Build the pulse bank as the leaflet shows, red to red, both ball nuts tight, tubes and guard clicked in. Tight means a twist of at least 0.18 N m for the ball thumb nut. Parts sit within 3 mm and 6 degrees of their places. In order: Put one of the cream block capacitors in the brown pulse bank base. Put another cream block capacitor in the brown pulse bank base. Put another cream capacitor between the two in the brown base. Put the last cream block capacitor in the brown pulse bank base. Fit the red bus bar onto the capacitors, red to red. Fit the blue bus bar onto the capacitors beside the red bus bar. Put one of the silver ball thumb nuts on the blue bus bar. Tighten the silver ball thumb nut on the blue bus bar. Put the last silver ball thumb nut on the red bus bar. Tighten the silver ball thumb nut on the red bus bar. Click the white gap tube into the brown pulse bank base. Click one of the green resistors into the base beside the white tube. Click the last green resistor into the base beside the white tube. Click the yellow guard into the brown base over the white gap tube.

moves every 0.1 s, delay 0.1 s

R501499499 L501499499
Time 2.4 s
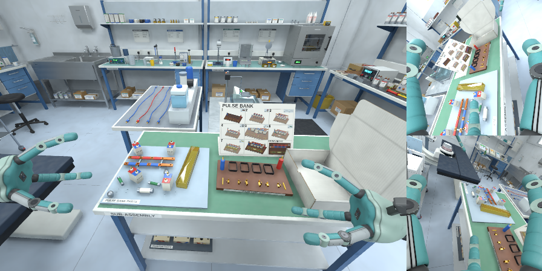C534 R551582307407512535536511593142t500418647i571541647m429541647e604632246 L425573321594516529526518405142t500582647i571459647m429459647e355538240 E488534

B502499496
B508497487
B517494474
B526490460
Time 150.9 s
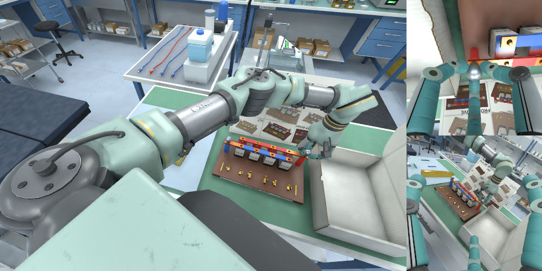C551 R590579239467512594594511531142t500418647i571541647m429541647e574627159 L593634337500600500401500490021t500518646i515491646m483490646e522564333 E539551

L498499500500541500500t500490496i489508494m511508494
L498499500500559500500i490507494
L498499500500565500500t500490495i489508494
L498499500501567500500t500488495i487509493m513509493
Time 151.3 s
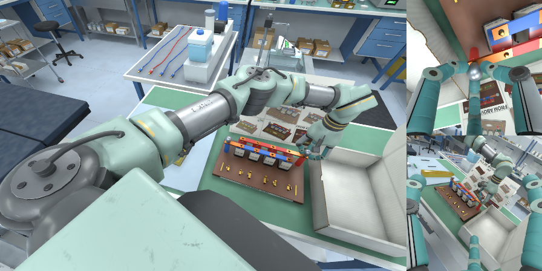C551 R590579239467512594594511531142t500418647i571541647m429541647e574627159 L593634337500600500405500530021t500519646i515491646m483491646e523563333 E539551

L498498500501567500500t500487494i486510492m515510492
L499498500500567500500t500486493i485510491m516510491
L499499500500567500500
L499498499500567500500
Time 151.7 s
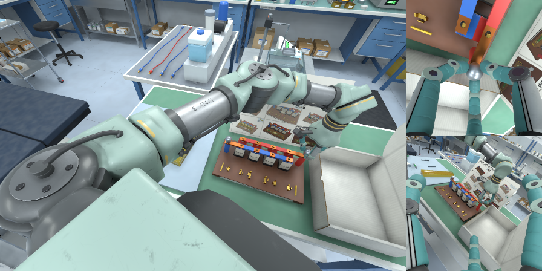C551 R590579239467512594594511531142t500418647i571541647m429541647e574627159 L592634337500600500458500591021t500518646i515491646m483491646e523560333 E539551

L499498499500567500500
L499498499500567500500
L499498498500567500500t500488494i487510492m514509492
L498498498500567500500t500487494i486510492
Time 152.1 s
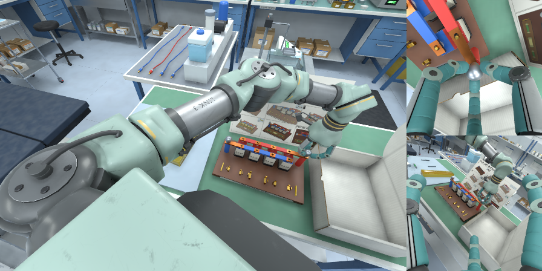C551 R590579239467512594594511531142t500418647i571541647m429541647e574627159 L593634337500600500539500592021t500518646i515491646m483491646e524559332 E539551

L498498498500567500500m515510491
L498498498500567500500t500486493
L498498498500568500500
L498498498500568500500
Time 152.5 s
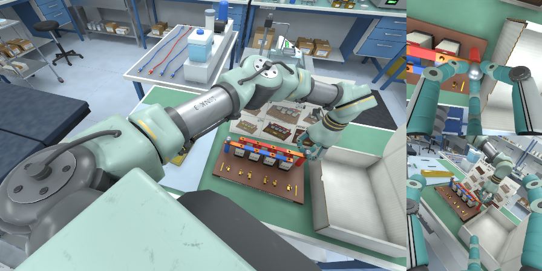C551 R590579239467512594594511531142t500418647i571541647m429541647e574627159 L593634337500600500594500533021t500519646i515491646m483491645e524557332 E539551

L498498498500567500500
L498498498500567500500
L497498498500567500500
L497498498500567501500
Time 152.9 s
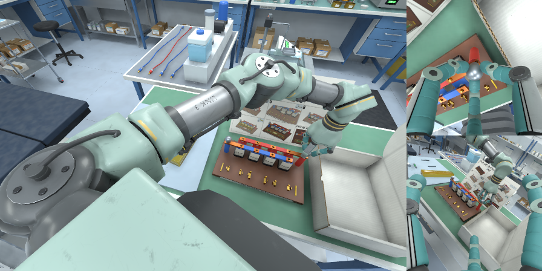C551 R589579239467512594594511531142t500418647i571541647m429541647e574627159 L593634337501600500588500452021t500518646i515491646m483491645e524556332 E539551

L497498498500567501500
L497498498500567501500
L497498499500567500500
L497498499500567500500i485511491
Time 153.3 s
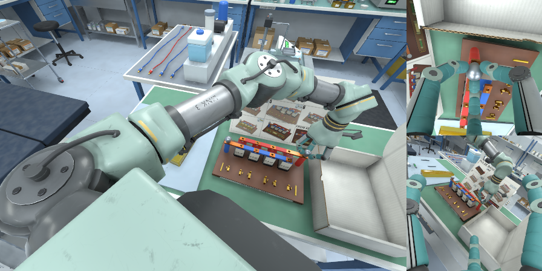C551 R589579239467512594594511531142t500418647i571541647m429541647e573627159 L593634337500600500523500403021t500518646i515491646m483491645e524555331 E539551

L497498499500565500500
L497498499500548500500
L497498499501526500500
hold
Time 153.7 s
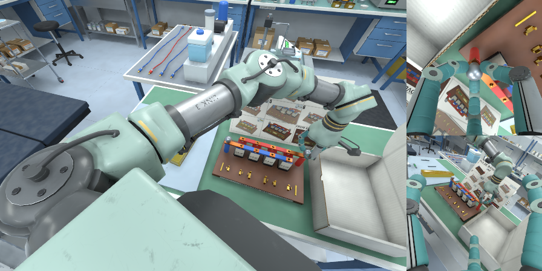C551 R589579239467512594594511531142t500418647i571541647m429541647e574627159 L593634337501600500448500415021t500518646i515491646m483491646e524555332 E539551

hold
L497498500
Lt500489495i487510493m513509493
L497498500500498500500t500495498i495504497m506504497
L497498500500495500500t500501500i501500500m499500500
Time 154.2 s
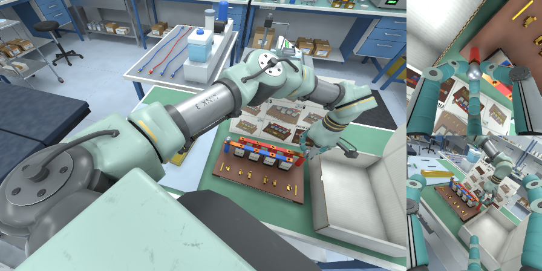C551 R589579239467512594594511531142t500418647i571541647m429541647e574627159 L593634337501600500441501419021t500518646i515491646m483491646e524554332 E539551

L497499500500478500500t500502500i501499500m498499500
L497499500500457500500t500503500i502499500m497499500
L498499500500441500500t500503500i502498500m497499500
L498498500500435500500m498499500
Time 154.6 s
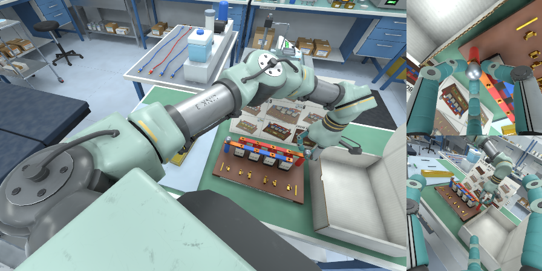C551 R589579239467512594594511531142t500418647i571541647m429541647e574627159 L592634337500600500472500404027t500521646i519490647m481489646e524555332 E539551

L498498499500434499500i500499499m500500499
L498499499500434499500t500501500i502499499m500499500
L498499499500434499500t500502501i502499500m499499501
L498499500500433499500t500502500i502499500
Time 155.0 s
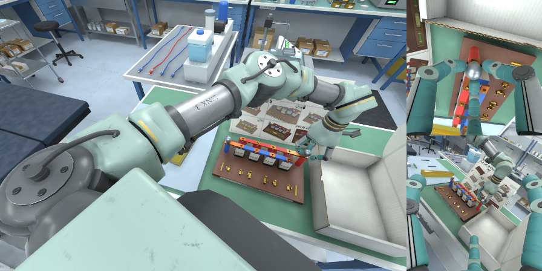C551 R590579239467512594594511531142t500418647i571541647m429541647e574627159 L592634337500600500551500414030t500523646i520488646m480488646e524555332 E539551

L498498499500433499500
L498499499500433499500t500501500e501507499
L498499499499434499500
L498499500500433499500
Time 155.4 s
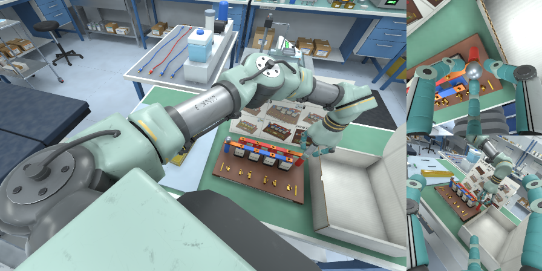C551 R590579239467512594594511531142t500418647i571541647m429541647e574627159 L593634337500600500598500480033t500525646i521488646m479488647e524556332 E539551

L498498500500433499500
L498498499500433500500
L498498500499434500500
L498499500500434500500
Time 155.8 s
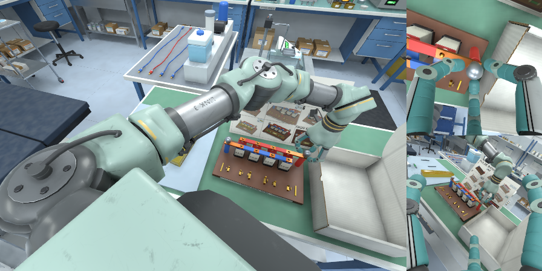C551 R590579239467512594594511531142t500418647i571541647m429541647e573627159 L593635337500600500581500559034t500525646i521488646m479488647e524558332 E539551

L498499500500434499500
L498499499500433499500t500498500i499501500m502501500
L498498499500433499500t500495500i496502500m504503500
L498498499500433500500m504503500
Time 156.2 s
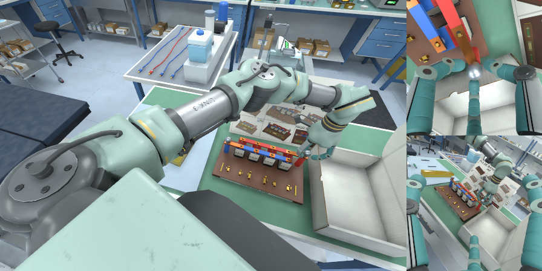C551 R590579239467512594594511531142t500418647i571541647m429541647e573627159 L593635337500600500511500599032t500524646i521488646m479488647e523559333 E539551

L498498499500434500500t500495500i496502500m504503500
L498499499500437499500t500495500i496502500m505503500
L498499499500471499500t500501500i496503500m500500499
L498499499500515500500t500500499i496503500m500500499
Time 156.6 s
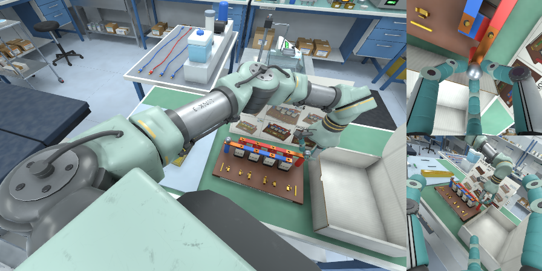C551 R590579239467512594594511531142t500418647i571541647m429541647e573627159 L592635337500600501437500578024t500520647i517490647m483490647e523561333 E539551

L498499500500550500500t500494498i495503498m507505497
L498499500500564500500t500488496i491505495m514508494
L498499500500567500500t500487495i490507493m515508493
L498498500500567501500i489509493m515508493
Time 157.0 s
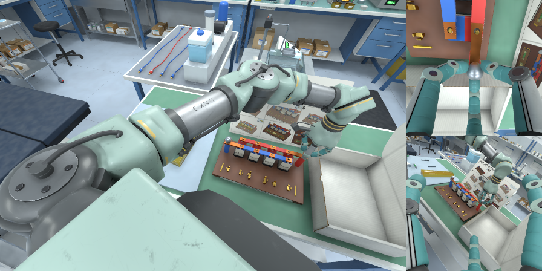C551 R590579239467512594594511531142t500418647i571541647m429541647e573627159 L593635337500600500488500599021t500519647i515490647m484491647e523560333 E539551

L498498499500567501500t500487494i488510492m515509492
L498498499500567500500t500486493i486511491m516510491
L498498499500567500500t500485493i485511491m517510491
L498498499500567500500i485511490m517510490
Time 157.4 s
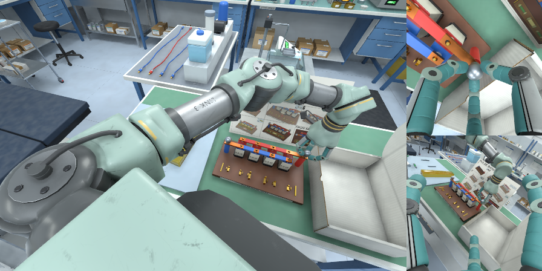C551 R590579239467512594594511531142t500418647i571541647m429541647e573627159 L592635337500600500566500576021t500519647i515490646m484491646e524559332 E539551

L498498499501567500500
L498498499500567500500i485512490
L498498499500567500500
L498498499500567500500
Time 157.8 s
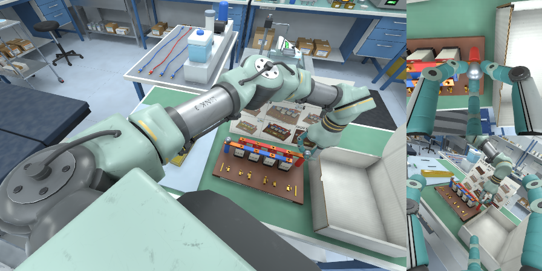C551 R590579239467512594594511531142t500418647i571541647m429541647e573627159 L592635337500600500600500502020t500519647i515491646m485491646e524557332 E539551

L498498499500568500500
L498498499501568500500
L498498499501567500500
L498498499500567500500
